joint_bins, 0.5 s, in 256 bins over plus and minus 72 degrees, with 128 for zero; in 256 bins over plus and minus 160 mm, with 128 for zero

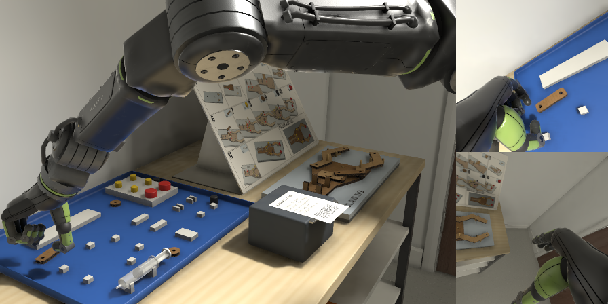R joints 115 47 -76 128 -93 99 -100, 380 -138 363, 0 0 -100, 100 0 0, 96, tips 15 -12 123, 21 106 124, 4 106 125, -13 107 122, -28 104 102. L joints 34 99 -76 75 77 -21 49, 300 744 32, 0 -1 -100, -63 -77 0, 16, tips 17 -25 107, 17 -69 108, 7 -44 74, -10 -41 66, -21 -39 60. Torso joints 416. Base. Camera -465 675 450, 90 -28 -33, -29 -96 0

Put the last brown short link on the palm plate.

128 128 128 128 128 128 128 255 128 128 128 128 128 128 128 128 128 128 128 128 128 128 128 129 120 132 121 126 124 126 44 128 128 128 128 128 128 128 128 128 128 128 128 128 128 128 128 128 128 128
